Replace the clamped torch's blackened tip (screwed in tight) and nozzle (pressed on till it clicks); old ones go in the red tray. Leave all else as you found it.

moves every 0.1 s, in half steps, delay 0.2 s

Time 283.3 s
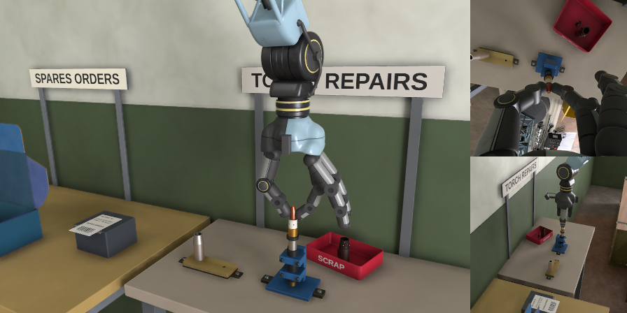C515 R524572428501600500595499469004t500485675i530595676m500513678r470595676e473418363

R498496492500506502500m500501500
R498494492t500501500m500499500
R499486494500504500500t500501499m500499499
R499474496500502500500t500500499m500499499
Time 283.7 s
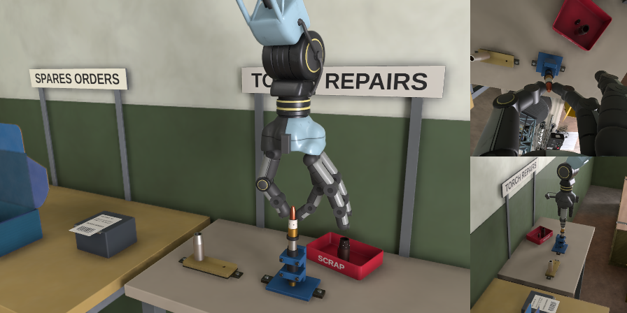C515 R524571427500600500594500466009t500483675i530595676m500516679r470595676e473417363

R500452498500496500500t500497499m500503499
R496438501500492500500t500491500i500513493m500508499r500513493
R474436512500488500500t500488501i500517491m500511500r500517491
R448446524500484500500t500486501i500520488m500512500r500517490
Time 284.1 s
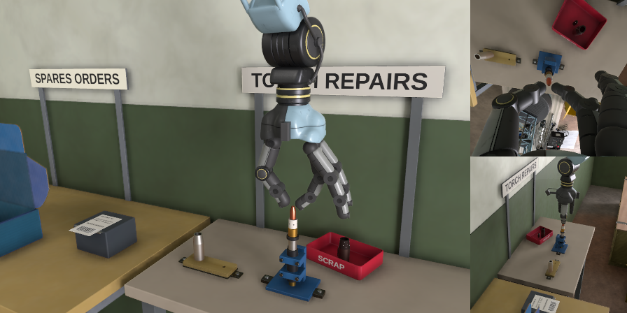C515 R523563427500600500595500468014t500481675i530597675m500518678r470598675e470413359

R428470535500482500500t500491501i500516489r500515489
R418492537500482500500i500513490r500513490
R419510539500484500500r500510492
R419520539500484500500i500505496
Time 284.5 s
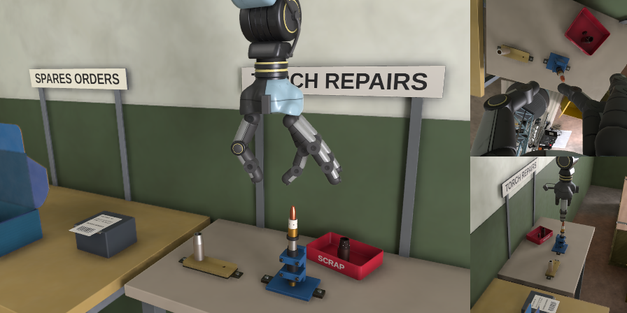C515 R508555435501600500598500481037t500469676i530621660m500529678r470621660e462409358

R420532537500482502500
R422538536500482502500
R426546533500484500500r500501499
R428552533500484500500i500501499
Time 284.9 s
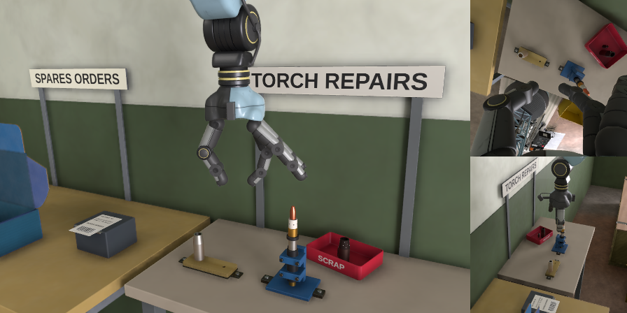C515 R492562443500600500600500493038t500469676i530624658m500530678r470624657e458411363

R433560532500482500500
R442566526500482502500
R453568521502482502500i500502498
R466566514502484500500
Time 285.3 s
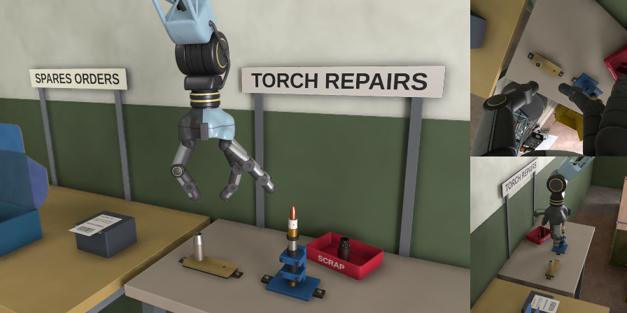C515 R479575450500600499600500505038t500469676i530623659m500530678r470624657e454418373

R479556507502484500500
R488544503502484500500
R496528499502486500500
R500518498500490500500
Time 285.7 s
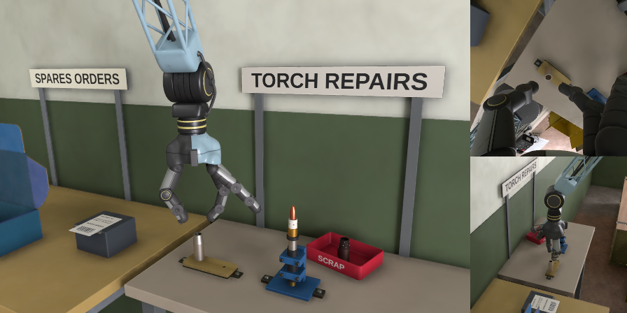C515 R475586452500600500599500517038t500469676i530623659m500530678r470624657e455424379

R500508498500494500500
hold
hold
hold
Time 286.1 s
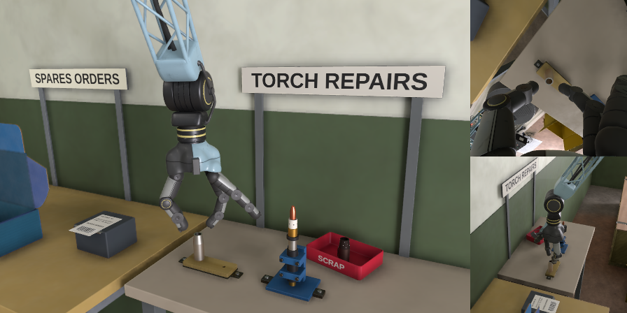C515 R475587452500600500598500521038t500469676i530623659m500530678r470624657e456426380

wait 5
R502510498
R502520500
R502526500
R500526498
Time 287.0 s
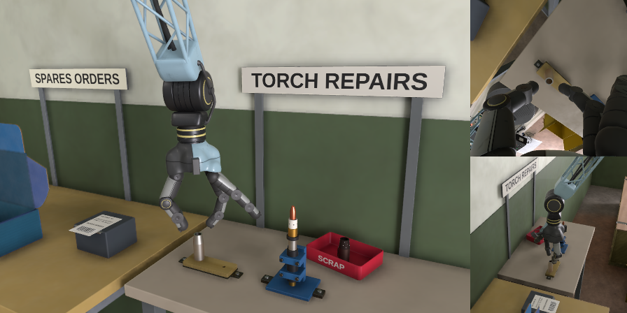C515 R475588452500600500598500521038t500469676i530623659m500530678r470624657e456427381

R499524496
R499524496t500502500i500502498m500498500
R500520498t500505500m500495500
R500514498t500505500
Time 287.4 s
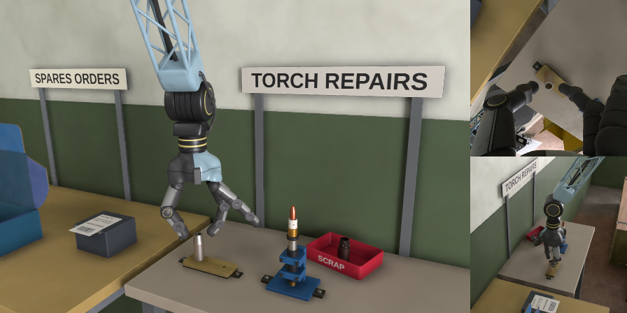C515 R475594452500600500598500521038t500469676i530623659m500530678r470624657e457430384

R500506498t500505500m500495500
Rt500505500m500495500
Rt500505500m500495500
Rt500505500m500495500
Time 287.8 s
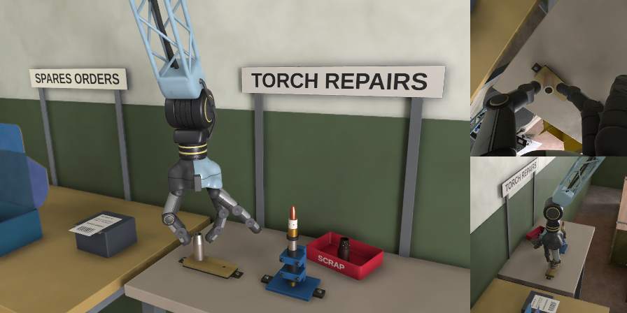C515 R475596452500600500598500521027t500474676i530622660m500524678r470624657e457431385

Rt500505500m500495500
Rt500505500m500499500
Rt500505498i500502498m500493497r500498502
Rt500509496i500498502m500484494r500495505
Rt500513494i500494505m500477490r500493506
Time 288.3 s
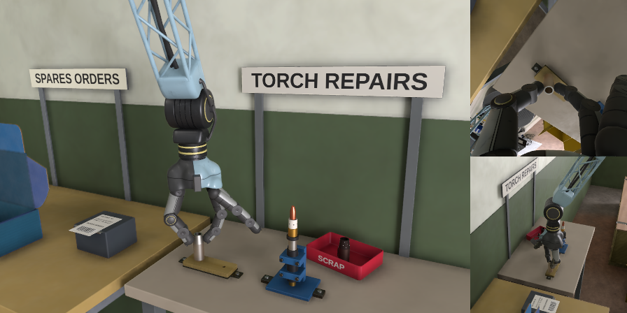C515 R475596452500600500598500521018t500479676i530622660m500520678r470624657e457431385

R501492496i500492506r500492506
R499482496t500514495i500492506m500478491r500492506
R500468498t500513495i500494504r500492506
R502456498i500498501r500492505
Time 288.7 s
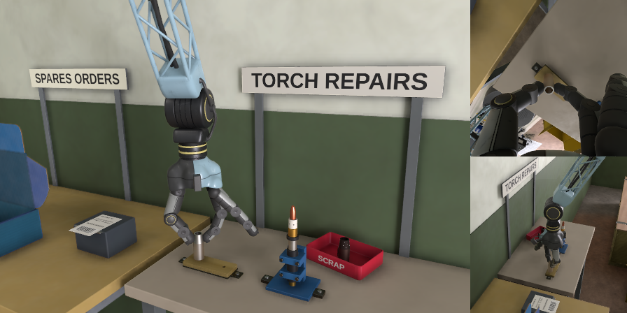C515 R475594452500600500598500521015t500480675i530609669m500519678r470615665e457430384

R514440491r500492505
R531430483i500502498r500492505
R547428473r500492505e523474466
R558434468r500492505e529478465
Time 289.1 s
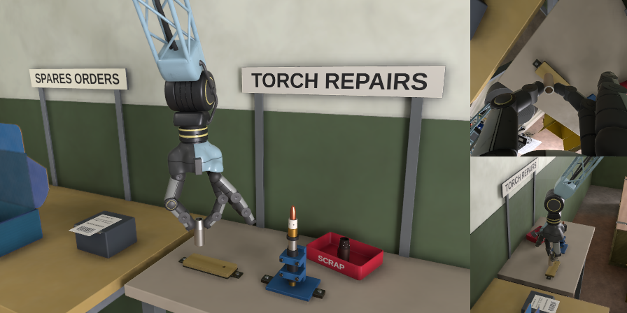C515 R478583451500600500598500521015t500480675i530603673m500519678r470606671e456423378

R564438465e527480467
R565442462e522484470
R565444462
R569448462
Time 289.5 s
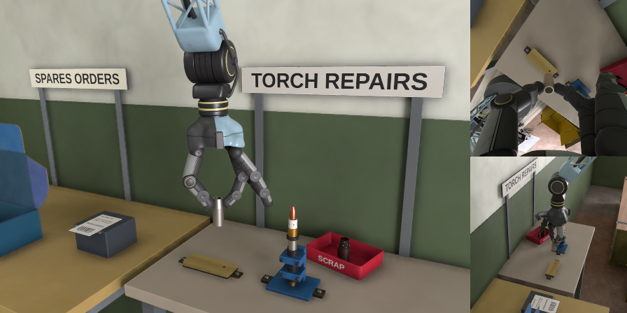C515 R490570445500600500598500521015t500480675i530602674m500519678r470598675e462416367

R572448463
R571452461
R571454461
R571456459
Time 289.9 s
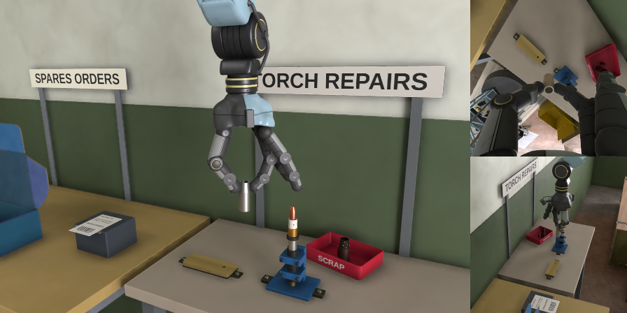C515 R505560437500600500598500521015t500480675i530602674m500519678r470598676e466411358

R569464462
R562472465
R549486472
R536498479
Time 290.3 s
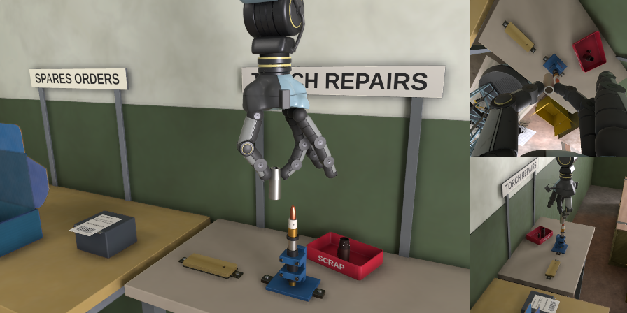C515 R519552430500600500598500521015t500480675i530602674m500519678r470598676e470408351

R522510487
R509514494
R501514496
R499508496
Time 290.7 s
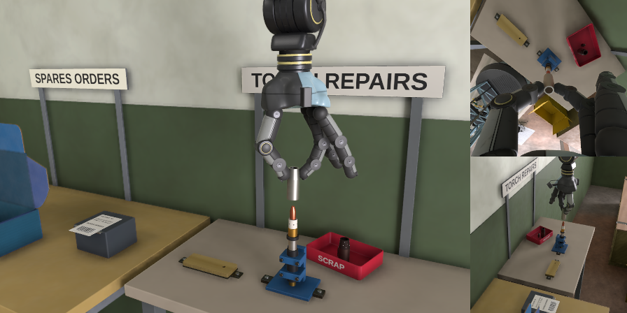C515 R524553428500600500598500521015t500480675i530602674m500519678r470598676e473409351

R499504496
hold
hold
hold
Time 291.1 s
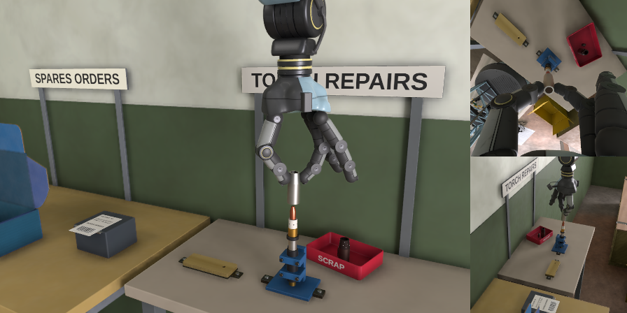C515 R524554427500600500598500521015t500480675i530602674m500519678r470598676e473410351

R499506496
R499516496
R499524496
R499526496
R499528496
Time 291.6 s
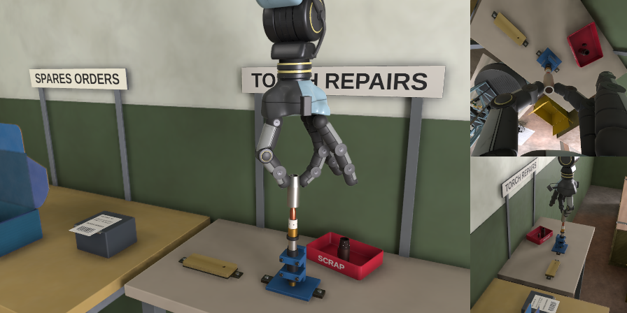C515 R524557427500600500598500521015t500480675i530602674m500519678r470598676e474411353

R499528496
R500526498
R499522496
R499520496
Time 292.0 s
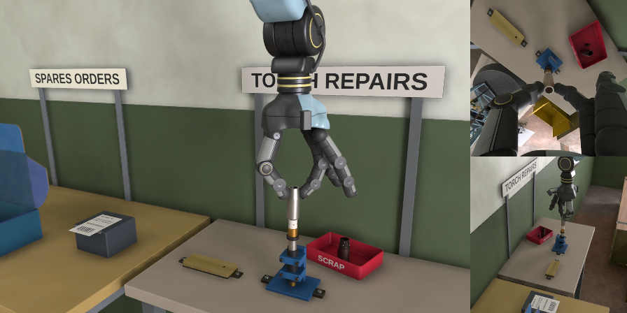C515 R524563427500600500598500521015t500480675i530602674m500519678r470598676e476413355

R500520498
R500518498
R500514498
R499508496
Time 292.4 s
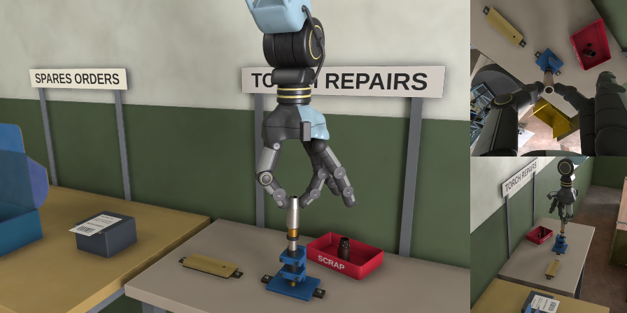C515 R524567427500600500598500521015t500480675i530602674m500519678r470598676e477415357

hold
hold
hold
R499506496t500520491i500507495m500468484r500502499
